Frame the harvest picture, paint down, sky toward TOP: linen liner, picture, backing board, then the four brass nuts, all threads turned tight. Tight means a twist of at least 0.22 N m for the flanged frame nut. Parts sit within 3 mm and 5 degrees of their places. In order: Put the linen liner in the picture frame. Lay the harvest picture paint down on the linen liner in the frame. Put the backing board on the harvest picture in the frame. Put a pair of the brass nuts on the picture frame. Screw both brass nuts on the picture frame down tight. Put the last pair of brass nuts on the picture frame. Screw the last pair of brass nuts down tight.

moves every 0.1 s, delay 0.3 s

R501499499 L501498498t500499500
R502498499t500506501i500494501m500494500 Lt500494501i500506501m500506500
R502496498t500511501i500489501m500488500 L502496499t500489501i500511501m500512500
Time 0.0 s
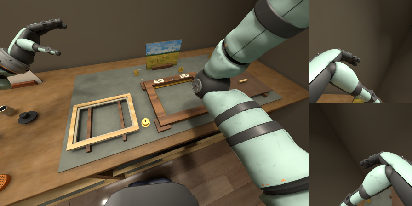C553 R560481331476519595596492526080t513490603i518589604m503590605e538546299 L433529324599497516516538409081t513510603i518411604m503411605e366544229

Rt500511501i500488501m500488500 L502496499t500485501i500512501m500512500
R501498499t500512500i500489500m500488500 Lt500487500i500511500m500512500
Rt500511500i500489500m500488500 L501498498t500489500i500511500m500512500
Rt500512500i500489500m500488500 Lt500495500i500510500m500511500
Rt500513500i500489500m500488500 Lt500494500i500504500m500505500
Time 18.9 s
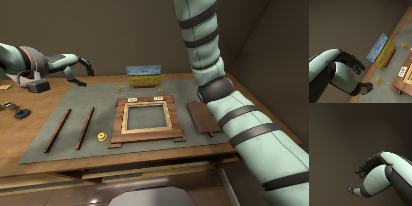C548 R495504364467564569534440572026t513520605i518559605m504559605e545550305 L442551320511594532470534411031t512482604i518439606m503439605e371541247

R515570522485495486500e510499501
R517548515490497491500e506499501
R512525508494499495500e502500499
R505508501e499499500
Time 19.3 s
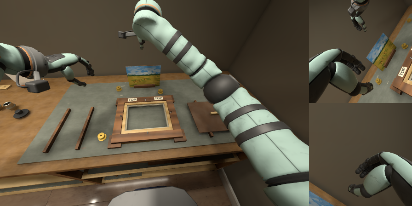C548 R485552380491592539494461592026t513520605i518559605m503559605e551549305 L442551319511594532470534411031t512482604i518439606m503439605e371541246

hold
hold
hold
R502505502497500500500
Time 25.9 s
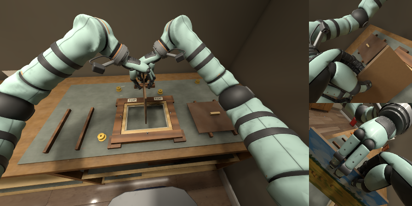C548 R488563335486599490402485485001t513532604i519546605m504545605e565558304 L489561323512599499402512487022t513477604i518444605m503442605e406551286

Lt500496500i500503500m500504500
Lt500495500i500504500m500505500
Lt500495500i500505500m500505500
Lt500496500i500504500m500505500
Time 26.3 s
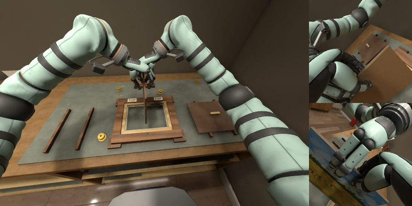C548 R488563335486599490402485485001t513532604i519546605m504545605e565558304 L489561323512599499402512487021t513477605i518445605m503443605e406551286

Rt501516494m500495498 Lt500496500i500504500m500505500
Lt500496500i500505500m500505500
Lt500496500i500505500m500505500
Lt500496500i500505500m500505500
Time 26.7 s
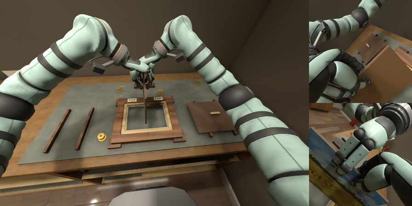C548 R488563335486599490402485485001t513532604i519546605m504545605e565558304 L489561323512599499402512487008t513471604i518450605m503450605e406551286

Lt500499500i500501500m500501500
Lt500493497i500504498m500502498
Lt501486494i499508496m501503497
Lt502483493i499510495m501505497
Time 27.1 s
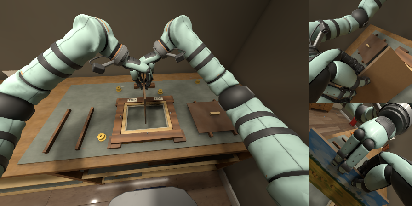C548 R488563335486599490402485485001t513532604i519546605m503546605e565558304 L489561323512599499402512487004t513470605i518454606m503453606e406551286

hold
Li500510496
Lt501486494
hold
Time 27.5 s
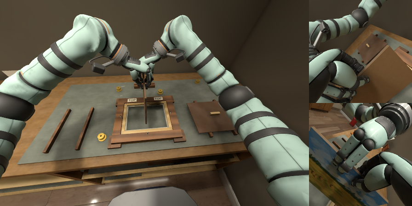C548 R488563335486599490402485485001t513532604i519546605m503546606e565558304 L489561323512599499402512487001t513467604i518454605m504453605e406551286

Rt501512495i498492496m500496498
Rt500504499i499497499m500499500
Rt500499500i500501500m500501500
R500499499t500499500i501501500m500502500
Rt500498500i501502500m500502500
Rt500498500i501502500m500503500
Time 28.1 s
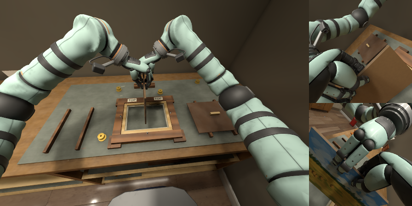C548 R488563335486599490402485485002t513531605i518546605m503546606e565558304 L489561323512599499402512487001t513467604i518454605m504453605e406551286

Rt500495500i500506500m500507500
Rt500490500i500511500m500511500 L500498499
Ri499510500
Rt499494500
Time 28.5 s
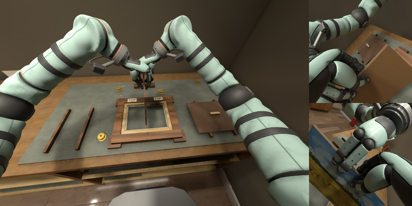C548 R488563335486599490402485485007t513529605i519549605m503549606e565558304 L489561323512599499402512487001t513467604i518454605m504453605e406551285

hold
Lt502486495
hold
hold
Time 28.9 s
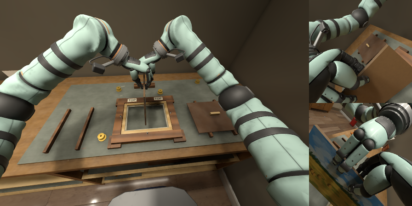C548 R488563335486599490402485485026t513520605i518559605m503559606e565558304 L489561323512599499402512487001t513467604i518454605m504453605e406551286

R502496499
R507484500
R515472501500502501500 L501498498501499501500
R533472499502510502500 L502500495501494502500e499502500
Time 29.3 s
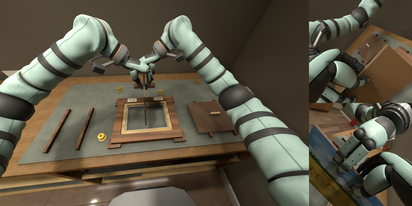C548 R488563335486599490402485485027t513519605i518559605m503559606e565558304 L489561323512599499402512487002t513468604i518454605m504453605e406551286

R550480496503518504500 L504502491502487503500
R559493493503524505500e562517478 L508504488502477506500
R562504490503528506500e564523468 L509504486501468508500
R563509489504529506500e564523459 L508504489497465507500
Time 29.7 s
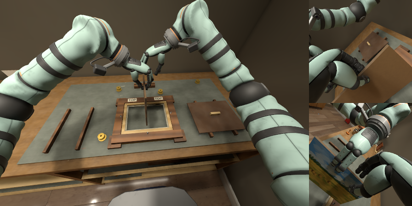C548 R498553335483598494402483495027t513519605i518559605m503559606e572553303 L490562322510599501402510480002t513468604i518454605m504453605e406550285

R562511488504529505500e559520453 L506502494494464505500
R560513489503530505500e553516448 L504501498492463505500
R558516490502530504500e546513444 L503501499491463504500
R554525490500530501500e537510445 L503500500491463503500
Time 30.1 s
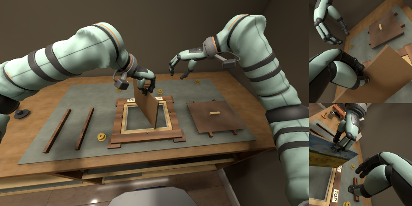C548 R528556332474596511412472538027t513519605i518559605m503559606e606564285 L492565318498600500426498433002t513468604i518454605m504453605e406538285

R549533491497531499500e529509448 L503499500491464503500
R545538491496531498500e520510454 L502500500491466503500t503485494m500506497
R544540492495531497500e514510459 L501500500492469503500
R542541492495530496500e509511465 L501499500494477502500
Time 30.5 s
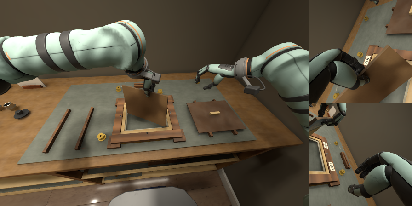C548 R552567329479595523439469573027t513519605i518559605m503559606e623569261 L494566318497599484473484405002t513468604i518455605m504453605e415524287

R539538492495528497500e505511472 L500498500496485502500
R531530494496523497500 L499499499498492501500
R522520496497516497500
R511510497499509498500
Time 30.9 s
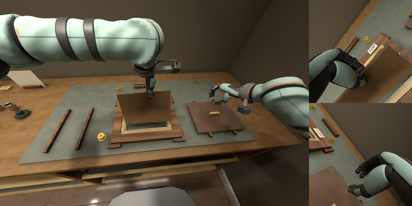C548 R570585326492597522475476594027t513519605i518559605m503559606e627574245 L495566318501597474508474404001t514468604i518455605m504454605e423516286

R503502498500503499500
R500499498
hold
hold
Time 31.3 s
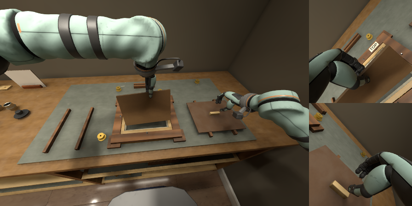C548 R577590325497598521489479597027t513519605i518559605m503559606e628575241 L495566318502596473511473404001t514468604i518455605m504454605e424516286

hold
R498498499
R498498500
L498498498
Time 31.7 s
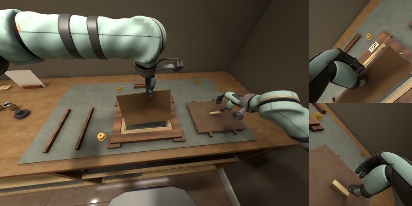C548 R577591325498598521489479597027t513519605i518559605m503559606e628575241 L495566318502596474511474404001t514468604i518455605m504454605e424516286

R499498499
hold
hold
L500502499498500501500
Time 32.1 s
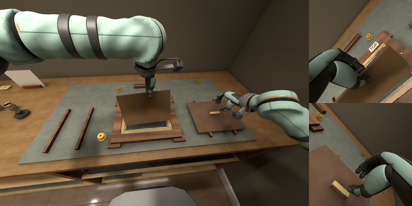C548 R576590326498598521489479597027t513519605i518559605m503559606e628575242 L495566318502596474511474404001t514468604i518455605m504454605e424516286

L500506500497499502500
L499509500497499502500
L499511500497499501500
L499509500
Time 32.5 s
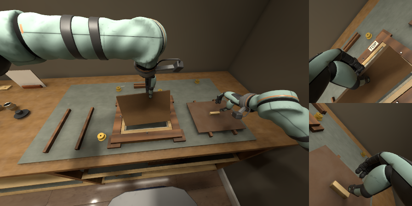C548 R576590326498598521489479597027t513519605i518559605m503559606e628575242 L495568318501596472511472405001t514468604i518455605m504454605e424516286

L498506500498500500500
L496504500497501501500
L496503501496501501500
L499504502495501502500
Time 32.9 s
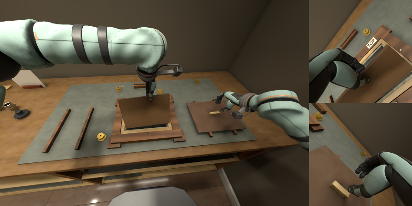C548 R576590326498598521489479597027t513519605i518559605m503559606e628575241 L495572319500595468513469406001t514468604i518455605m504454605e426518287

L502506503494501502500
L503506504494501502500
L502504503495501501500
L501502501
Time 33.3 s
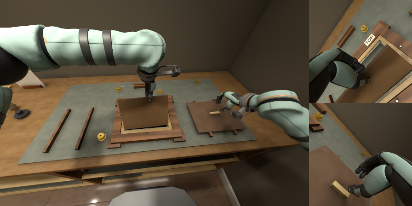C548 R576590326498598521489479597027t513519605i518559605m503559606e628575242 L494575320497592460512461409001t514468604i518455605m504454605e428521289

hold
L499498498500500500500
hold
L499499500
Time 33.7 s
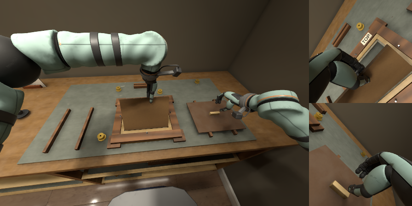C548 R576590325498598521489479597027t513519605i518559605m503559606e628575241 L495577321496590456512457410001t514468604i518455605m504454605e430523290

L498503505502499495500t501487495i499508497m500504498
L497508511503498491500t501488496i499507498
L495515519495498493500t501489496i499506498m500503499
L495521524485499496500
L497524524483500498500t501490497
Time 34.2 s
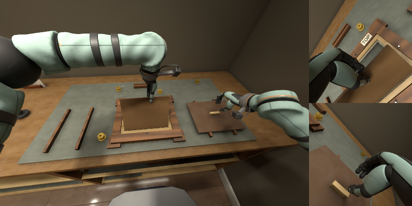C548 R576590326498598521489479597027t513519605i518559605m503559606e628575242 L495578323500591458510458410001t514468604i518454605m504454605e427526290

L498526520486500498500t501491497
L498525514492500499500
L498523509496500500500
L498519506499500500500t501492497
